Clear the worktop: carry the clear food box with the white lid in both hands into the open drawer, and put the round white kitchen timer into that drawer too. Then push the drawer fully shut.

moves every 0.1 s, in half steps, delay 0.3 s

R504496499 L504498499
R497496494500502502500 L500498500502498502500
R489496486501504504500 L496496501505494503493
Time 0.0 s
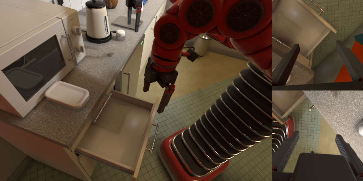C549 R509596444500600500457500590080e540534407 L525596322500600500544500410080e569534301

R470496471502508508500 L487492498507488507500
R452496454504514509500 L479490498512482508493
R433494438505518513500 L469488500516476511500
R418494424505522517500 L461484499521470514494
R408492418506524521500 L457482500523466516500
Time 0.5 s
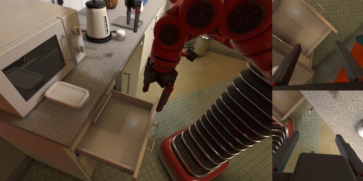C549 R505596442497600501459498591080e539534404 L524596322498600503547503412067e569535299

R404492415505526524497 L455480499524464518493
R405490413505526524500 L455482499526464517500
R407486412505526524495 L453482499526464517493
R414480407503526526500 L453480499526464519500
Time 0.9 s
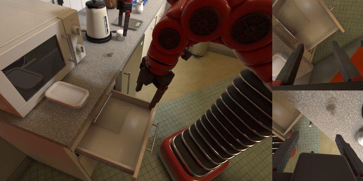C549 R491596429488599505472492596080e536534393 L516593322489598513561517423054e569538295

R423470401500524531500 L453480499524464518493
R437462396496522533500 L455480499524464518500
R450458390495520536500 L455480497524464518493
R458458392493518536500 L456480496524466518500
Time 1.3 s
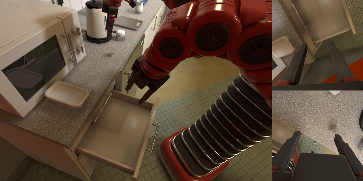C549 R477594416478597509487488598075e534535385 L509591322477595523572532439046e569541291

R467464403493516536497 L462482495522470516500
R472472410492512532500e507618515 L465484499519472515494
R470478402492510532500e505610524 L464482501519472515500
R468482380490508534500e504592511 L459480500520470517493e502538512
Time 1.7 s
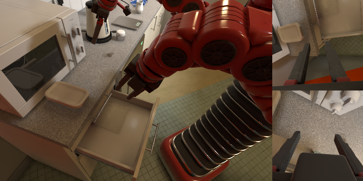C549 R466587396458590510504490599075e539541369 L500588322461587530580548464032e571547289

R468480370489508537500e499574494 L455478497524466518500e498550523
R467474372487510537500e491564475 L454480493524464518495e495558536
R469474382485510538500e491554457 L456480492524466518500e495550536
R472476398486510533500e499544443 L460486496519470515500
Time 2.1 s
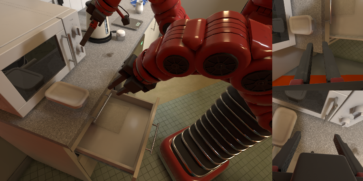C549 R460582379441580511513496599072e540557371 L493585322449580532580558484019e572553291

R478478421489508527500 L469486498515476513500
R486482442494506520500 L479492498510482508500
R493488467496504513500 L489492498507488507500
L496492499503494504497
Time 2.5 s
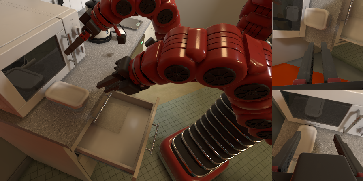C549 R455578361428568510519505598072e539564365 L486582320437571531576565505014e571559295

L500494500500498502497
L502496502500500502497
hold
hold
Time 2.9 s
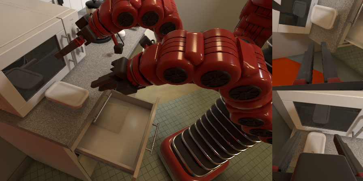C549 R452576353422562510521510597072e540566359 L482581320432567529573567515014e571561297

hold
hold
hold
R504496501 L504496501
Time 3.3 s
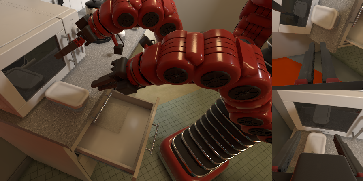C549 R452576353422562510521510597072e540566359 L482581320431567529572568515011e571562298

R505494503 L506494501
hold
R504496501
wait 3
R502500500 L504502499
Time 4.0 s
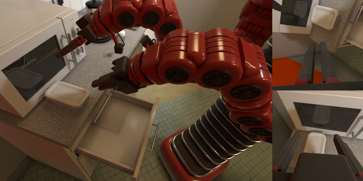C549 R453576353422562510521510597072e540566360 L483581321431567529572568515011e572562298

R502510502e499514496 L504512499e497510494
R502526502e499528496 L502526500e497526494
R502542502e500544498 L502542500e497542494
R502556500e500556500 L502556500e498554498
R502554500e500556500 L504556499e498554500
R504548499e500550498 L504548501e498548498
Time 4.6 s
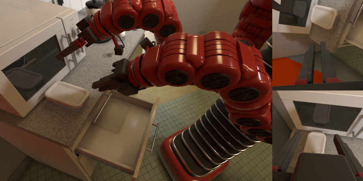C549 R453578353422562510521510597072e540568360 L483583320431567529572568515011e572564298

R504540499e499544496 L504540501e497542496
R504536499e499540494 L504536501e495538495
R502536502e499540494 L502538500e495540495
R502540502e499542496 L502542500e495544495
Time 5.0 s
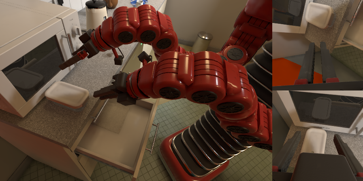C549 R452587353422562510521510597072e540578361 L483592320431567529572568515011e572573298

R502542500e501544496 L502542500e495544495
R504540499e501544494 L504540501e497542494
R504542499e499546494 L504542501e497544494
R504544499e499548496 L504546499e497548496
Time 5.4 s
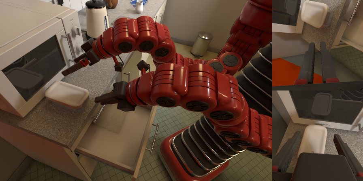C549 R453595353422562510521510597072e540585361 L483600320431567529572568515011e572580298

R502542500e499546496 L502544500e495544497
R502538502e499542496 L502540500e495540497
R502536502e499540496 L502536502e495538495
R502530502e498536492 L504530499e495534493
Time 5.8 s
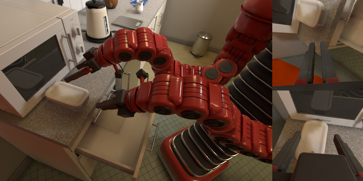C549 R453604353422562510521510597072e540595361 L483609320431567529572568515011e572590298

R502520500e500526490 L504518499e494524491
hold
hold
hold
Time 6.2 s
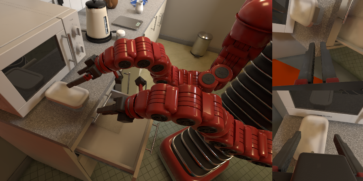C549 R453610353422562510521510597072e540601360 L483615320431567529572568515011e572596298

L502498502
hold
hold
R492500502
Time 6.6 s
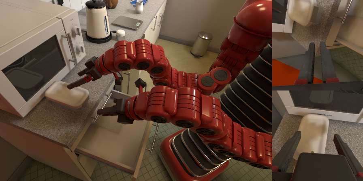C549 R453611353422562510521510597072e540601360 L483615320431567529572568515011e572596298

R476502503
R450508506
R426516508500502500500
R408520510
R404524509502502502500e451450461
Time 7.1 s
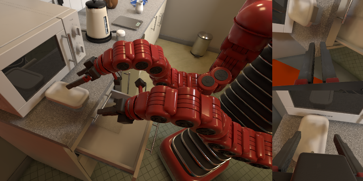C549 R451611354422562510521510597072e540601359 L483616320431567529572568515011e572596298

R408524508e444454487
R414524509e442456503
R430526508503498504500e449466518 Le495500495
R451534508e461482520 Le497500494
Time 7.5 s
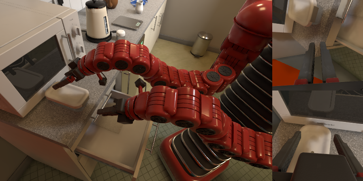C549 R436615355423563511522510597072e534593351 L483616320431567529572568515011e572596298

R472538503e477500517 Le499498496
R488536502
R504528497498496500500 L504498499
R514518489498490500500
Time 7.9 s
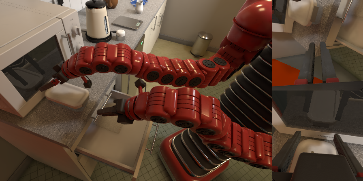C549 R422621356423562513523508597072e525586353 L483616320431567529572568515011e572597298

R522508477500482500500
R528502468500472502500e520554517
R532498457500462502500 L502498502
R538500454500456500500
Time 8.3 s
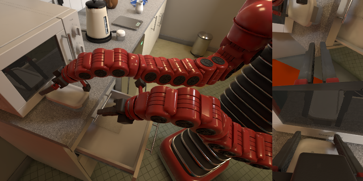C549 R421626356422562511520509598072e524590354 L483616320431567529572568515011e572596297

R538500454500454500500
R540500455500454500500
R541500459500456500500
R542500467500458498500
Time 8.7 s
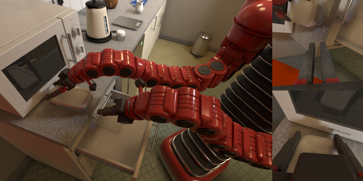C549 R426626350421561496501508600072e527601359 L483616321431567529572568515011e572596298

R534498475498466498500
R525496481498474498500
R512488489
R503472493
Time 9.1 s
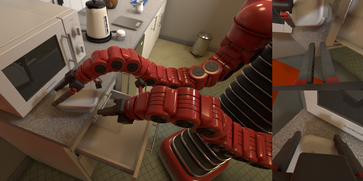C549 R433626343425561476475508597072e528607367 L483616320431567529572568515011e572596297

R500454498
R504440501498500498500
R514442507493506493495 L500498502
R521454514487512486500 L497500505
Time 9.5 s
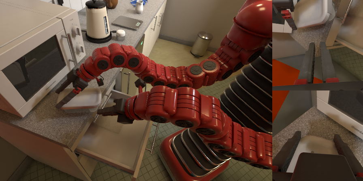C549 R436624340428561467465509593072e527605371 L483616321431567529572568515011e572596298

R526474519480520482491 L493500507
R525490524477524478500 L493502507
R527502525475526474495 L491502508
R527502523472528473500 L491504508
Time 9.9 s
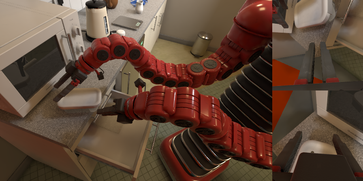C549 R437616341429563467468513594067e527600371 L482616321431567529572568515011e572596298

R527502525472528473495 L491504508
R527504525474528472500 L492502510500500500500
R527504525474526472495 L492502510
R527504523472526473500 L492500510
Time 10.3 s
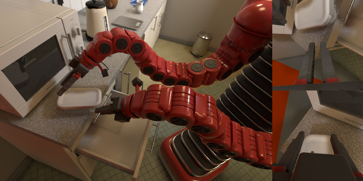C549 R441616345433567467485531594057e527598374 L480617322431567529572568515011e570595297

R527504525472528473496 L492502510
R529504523472528473500 L492502510
R529502523475528474495 L492504510
R527502525475528474500 L491502508
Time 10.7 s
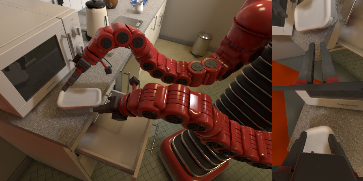C549 R446617350440573466509548587043e528595379 L478618324432567529572567515011e569594298

R529502523472526473495 L491500508
R529502523472526473500 L491500508
R529502523472526473495 L492500510
R527502523475528474500 L492502510
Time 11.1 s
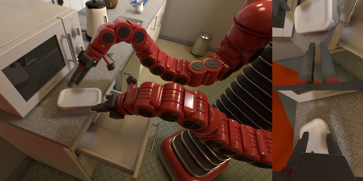C549 R450618354445575464529557577038e529594382 L476619326432567529573567515011e568594298

R527500521473528475495 L492504510
R527500521473528475500 L491504508
R529500521472526473495e510480508 L491502508
R529502521474526472500 L491498508
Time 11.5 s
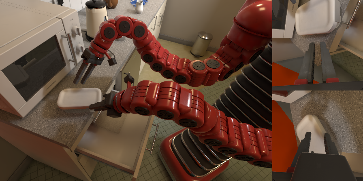C549 R455619359452578460552563558023e530591387 L474619328432567529572567515011e566592299

R529502521474526472496 L492498510
R529502523475528474500e506496519 L492500510
R526502519477524476500e505504527 L493504507
R520500517482518481500e501506526 L495504505
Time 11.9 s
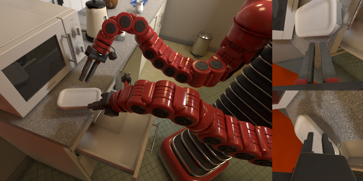C549 R459619362456577454568562540018e532589389 L472620329432567529572567515011e565591299

R514498509487512488500e495504515
hold
R504496501498502498497 L502496500
hold
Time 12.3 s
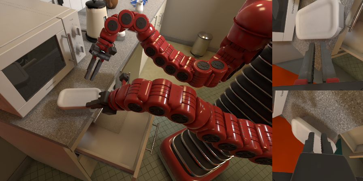C549 R463620366461577449581555519014e534589393 L470621331432567529572567515011e563590300

R502498500
hold
hold
hold
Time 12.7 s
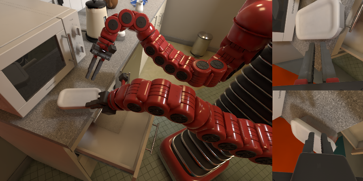C549 R463620366461576448583554517012e534589394 L470621331432567529572567515011e563590300

R504496499
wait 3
R504496499
hold
hold
R503498495501506504500 L499496494499504504500
R502502491500510508500e518528498 L492500489498508509500
R497512486500514512500e525548505 L481510485498514513500
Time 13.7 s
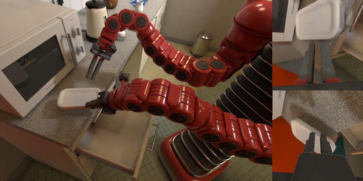C549 R463620366461576448583554517011e534589394 L470621331432567529572567515011e563590300

R488528482499514515500e521564514 L469524488499516515500
R475546478e503568514 L460544496
R467560478499506506500e483568509 L457560500499506506500
R473560477e480558502 L467556509
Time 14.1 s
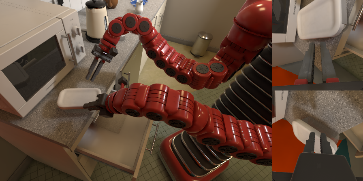C549 R462622365453574452580559511011e538595394 L466623329430563533569572509011e562591297

R483546477e489544494 L478546514
R497528476e498528490 L491528518
R504514477e499516486 L500514520
R504504481 L502504518
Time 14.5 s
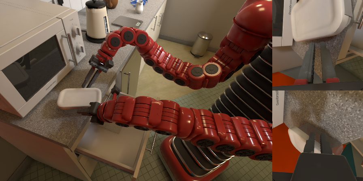C549 R457632361450573453579560509011e536605395 L459633330429562535568573507011e558592298

R503498485 L503500514
R504496487
R502492489 L504494511
R502480489 L506482511
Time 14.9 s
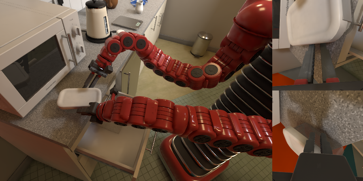C549 R457634358449572453579561509011e536607394 L459634332429561534567574508011e557592300

R502466491 L506470511
R504462491 L506464511
R504468491 L506466511
R504480491
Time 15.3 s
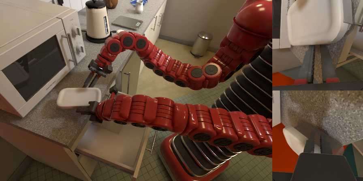C549 R457633358449573453579561508011e536607394 L458633332429561534567574508011e557591301

L506486509
hold
hold
hold
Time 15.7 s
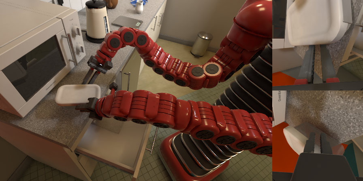C549 R457629358449572453579561508011e535603393 L458629333429562534567574508011e557588301

R512494489 L514494509
R524492489498498500500e509512515 L524494508500504500500
R544490487498500500500e516520529 L544494506
R565492487e526528548 L564494506500506500500
R587494485500502500500e538530558 L584496504500508500500
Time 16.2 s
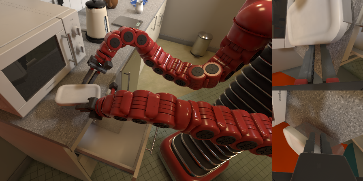C549 R457628358449572453579561508011e536603394 L459629332429562533567574508011e558588300

R601496484500502500500 L596494503502510500500
R593500486 L587498507502510500500e560546482
R571500486498500498500 L565488512502510502500e541562512
R551500488 L549494511e527576544
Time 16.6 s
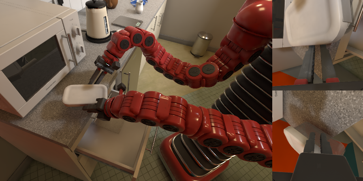C549 R466627357447572455579561506011e540607401 L467628332429562534567574506011e565590296

R542498488 L540498508e518574560
R542498488498498498500 L540506508e516558562
R545496489e509504513 L542506508e516542560
R557496489500500498500 L553504508500506498500e521536565
